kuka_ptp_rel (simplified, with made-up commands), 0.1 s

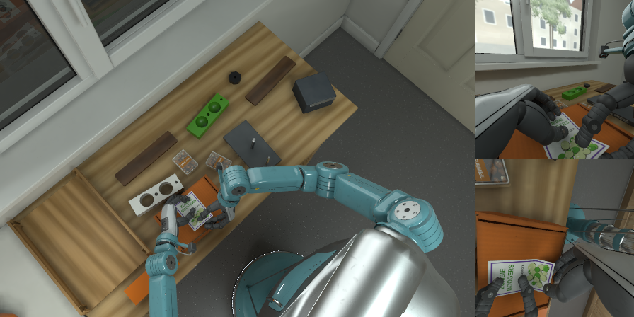R joints 43 11 -53 88 -121 84 7, 432 58 105, 31 79 -53, -63 -25 -74, 16, tips 15 31 124, 21 63 125, 4 62 125. L joints 30 33 -47 88 74 -23 12, 504 64 96, 0 -72 -70, -95 22 -22, 23, tips 17 -28 124, 21 -66 126, 5 -66 124. Torso joints 359. Base. Camera 257 155 1319, 20 -25 -95, -69 -72 4

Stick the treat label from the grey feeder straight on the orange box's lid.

L: PTP_REL {A1 -0.12, A2 0.11, A3 0.07, A4 0.29, A5 -0.28, A6 -0.04, A7 0.31}
L: GRIP(24.0)
